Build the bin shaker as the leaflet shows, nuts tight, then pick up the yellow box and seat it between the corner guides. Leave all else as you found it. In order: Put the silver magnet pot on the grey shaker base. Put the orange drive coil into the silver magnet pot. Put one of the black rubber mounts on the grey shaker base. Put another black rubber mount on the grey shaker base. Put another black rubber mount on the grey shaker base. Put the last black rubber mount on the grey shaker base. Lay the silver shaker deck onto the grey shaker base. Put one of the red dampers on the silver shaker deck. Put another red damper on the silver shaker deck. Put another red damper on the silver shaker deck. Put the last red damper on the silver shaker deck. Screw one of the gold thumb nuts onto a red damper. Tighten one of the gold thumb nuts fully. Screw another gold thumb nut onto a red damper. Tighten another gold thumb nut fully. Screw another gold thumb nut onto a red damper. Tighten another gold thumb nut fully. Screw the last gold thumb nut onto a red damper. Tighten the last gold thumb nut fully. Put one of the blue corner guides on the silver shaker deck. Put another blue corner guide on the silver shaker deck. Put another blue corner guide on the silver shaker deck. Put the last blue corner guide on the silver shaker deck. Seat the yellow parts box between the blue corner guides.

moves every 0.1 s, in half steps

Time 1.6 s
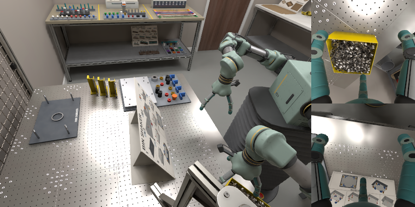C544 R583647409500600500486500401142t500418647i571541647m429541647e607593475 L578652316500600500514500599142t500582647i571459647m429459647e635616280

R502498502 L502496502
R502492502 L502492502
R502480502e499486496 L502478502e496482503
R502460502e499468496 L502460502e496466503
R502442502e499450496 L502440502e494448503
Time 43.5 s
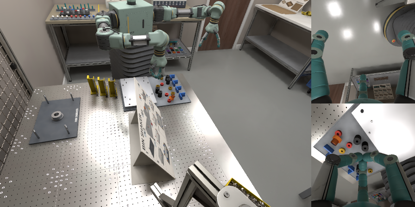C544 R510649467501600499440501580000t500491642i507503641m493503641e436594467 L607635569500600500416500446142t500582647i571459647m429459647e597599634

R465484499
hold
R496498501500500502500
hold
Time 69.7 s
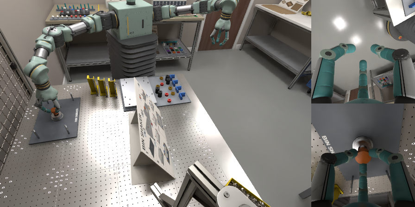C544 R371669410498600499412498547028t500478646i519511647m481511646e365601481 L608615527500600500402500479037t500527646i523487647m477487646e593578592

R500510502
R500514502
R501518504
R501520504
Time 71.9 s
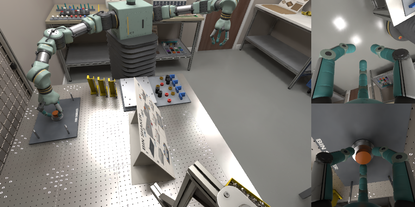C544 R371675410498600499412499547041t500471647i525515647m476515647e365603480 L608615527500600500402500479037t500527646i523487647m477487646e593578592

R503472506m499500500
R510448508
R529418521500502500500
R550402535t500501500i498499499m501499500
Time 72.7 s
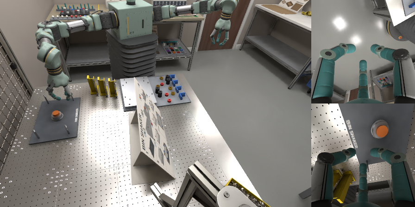C544 R388653421498600498413499549034t500474646i521512646m478513646e359595485 L608615527500600500402500479037t500527646i523487647m477487646e593578592

R610448574502504500500i502501500
R613456578
R615462578502504500500e524478485
R617468579
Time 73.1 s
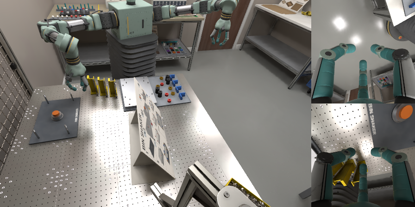C544 R407646432497600499414499551038t500473646i523513646m477514646e360593485 L608615527500600500402500479037t500527646i523487647m477487646e593578592

R616474582502504500500
R616478582502504498500
R618482581502504498500
R617486579502504498500
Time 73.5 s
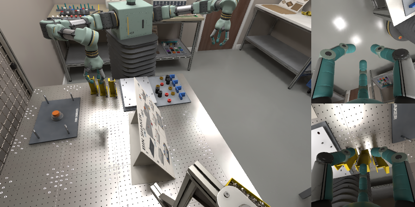C544 R425643444498600499415499552038t500473646i523513646m477514646e366590481 L608615527500600500402500479037t500527646i523487647m477487646e592578592

R618490581
R618494581502504500500
R618496581
R618498581500504498500
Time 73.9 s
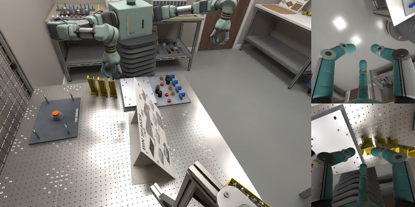C544 R447642458498600499416498554038t500473646i523513646m477514646e378588474 L608615527500600500402500479037t500527646i523487647m477487646e592578592

R618500581500504498500
R617502579500504498500
R615506580502504498500
R615508580502504498500
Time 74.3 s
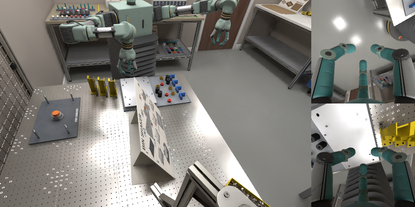C544 R467643470498600499417499556038t500473646i523513646m477514646e395588468 L608615527500600500402500479037t500527646i523487647m477487646e592578592

R615512580502504498500
R615514580
R615518580502504498500
R615520580
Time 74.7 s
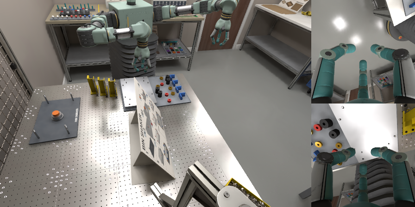C544 R485645481499600500418499558038t500473646i523513646m477514646e417590466 L608615527500600500402500479037t500527646i523487647m477487646e593578592

R613524580500504498500
R613526578500504498500
R613532578
R611536576502504498500
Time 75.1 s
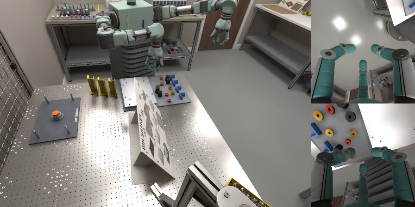C544 R504649494499600500420499560038t500473646i523513646m477514646e439593468 L608615527500600500402500479037t500527646i523487647m477487646e593578592

R608544575
R604552572500504498500
R596564567500504498500
R585574559
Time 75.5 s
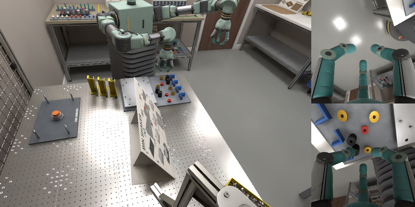C544 R523658505499600500421499561038t500473646i523513646m477514646e459599476 L608615527500600500402500479037t500527646i523487647m477487646e593578592

R559572544
R536562526
R514538511
R503518506
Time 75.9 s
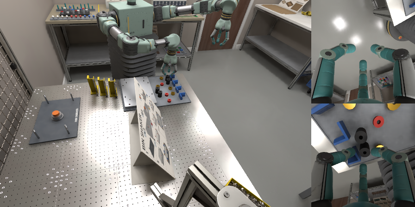C544 R531670511499600500421500562038t500473646i523513646m477514646e468607481 L608615527500600500402500479037t500527646i523487647m477487646e592578592

hold
hold
hold
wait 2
R496498499
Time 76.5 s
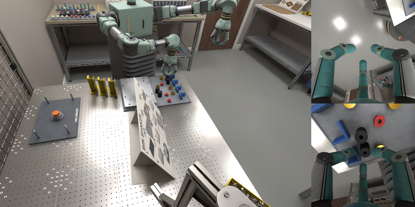C544 R531670511500600500421500562038t500473646i523513646m477514646e468608481 L608615527500600500402500479037t500527646i523487647m477487646e592578592

R493498497
hold
hold
hold
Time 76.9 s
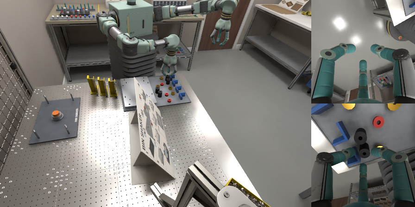C544 R531670511500600500421500562038t500473646i523513646m477514646e467608481 L608615527500600500402500479037t500527646i523487647m477487646e592578592

R494510503500506500500
R491522508500510500500
R491532508
R493532505
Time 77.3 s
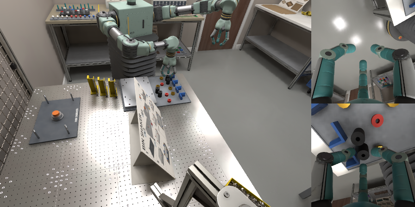C544 R530673512500600500424500565038t500473646i523513646m477514646e467610481 L608615527500600500402500479037t500527646i523487647m477487646e592578592

R494530503500502498500
R496524501
R496516501
hold
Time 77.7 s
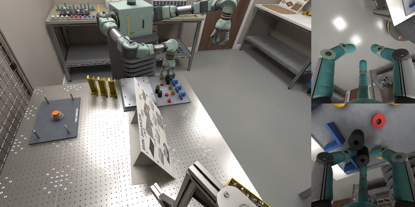C544 R530678512500600500424500565038t500473646i523513646m477514646e467614481 L608615527500600500402500479037t500527646i523487647m477487646e592578592

hold
Rt500503500i497498500m503498500
Rt500511500i490495500m509494500
Ri490495500m509494500
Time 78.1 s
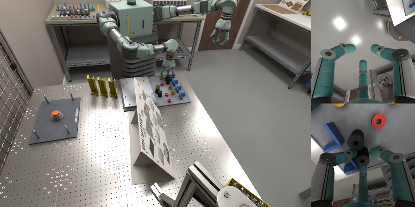C544 R530678512500600500424500565026t500480646i518511647m481511647e466614481 L608615527500600500402500479037t500527646i523487647m477487646e592578592

Rt500503499i496497498m504497498
Rt500506497i491494495m509495495
Rt500511494i486491491m515492491
Ri486492492
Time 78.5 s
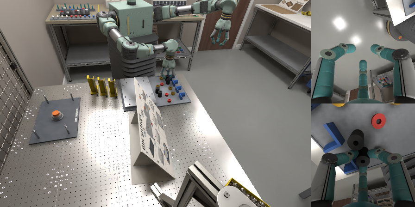C544 R530678512500600500424500565022t500481646i516509645m483509645e466614481 L608615527500600500402500479037t500527646i523487647m477487646e592578592

Rt500511495
Ri487493493
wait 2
R494472499
R489444494
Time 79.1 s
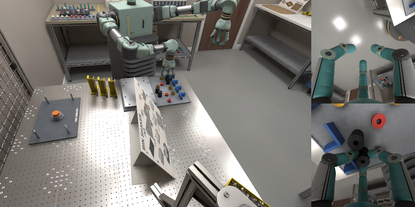C544 R530678512500600500424500565022t500481646i516509645m483509645e466614481 L608615527500600500402500479037t500527646i523487647m477487646e592578592

R470412481
R449396469
R426394455e433436458
R410400446
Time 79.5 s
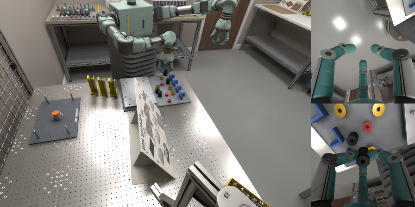C544 R523663508501600500424501566022t500481646i516509645m483509645e460603476 L608615527500600500402500479037t500527646i523487647m477487646e592578592

R398414438
R391424433
R387434430
R384442429500498502500
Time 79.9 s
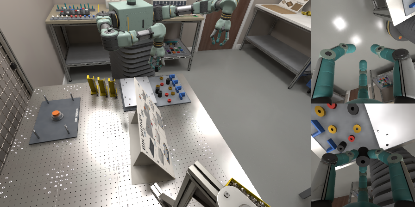C544 R506650497501600500424501565022t500481646i516509645m483509645e441594469 L608615527500600500402500479037t500527646i523487647m477487646e593578592

R380452427
R380456426
R378462426
R378466426
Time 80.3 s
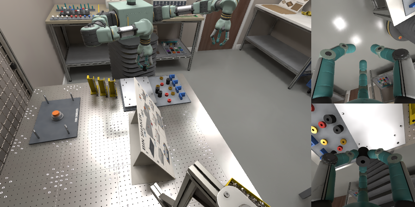C544 R489643486501600500424500565022t500481646i516509645m483509645e419589466 L608615527500600500402500479037t500527646i523487647m477487646e593578592

R375470424
R375472424
R375476424
R377480424
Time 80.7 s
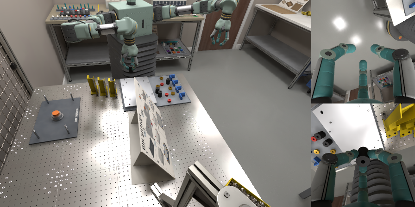C544 R466638472501600500424500565022t500481646i516509645m483509645e395586469 L608615527500600500402500479037t500527646i523487647m477487646e593578592

R377484424
R375486422
R375488424t500511495i488492494
R375490424
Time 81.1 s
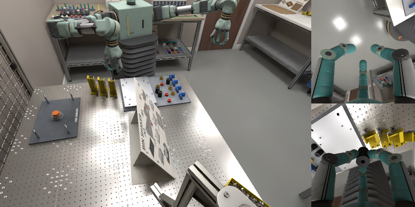C544 R445636460501600501424500565022t500481646i516509645m483509645e377586475 L608615527500600500402500479037t500527646i523487647m477487646e593578592

R375494424
R375498424
R377500422498498500500
R377504424
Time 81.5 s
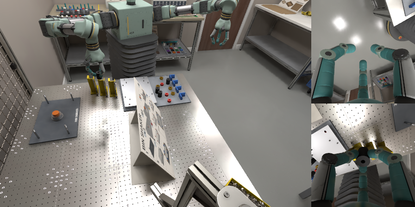C544 R427635449501600501424500565022t500481646i517509645m483509645e364588482 L608615527500600500402500479037t500527646i523487647m477487646e593578592

R377508424
R375512424
R377516424
R378522426m513492494
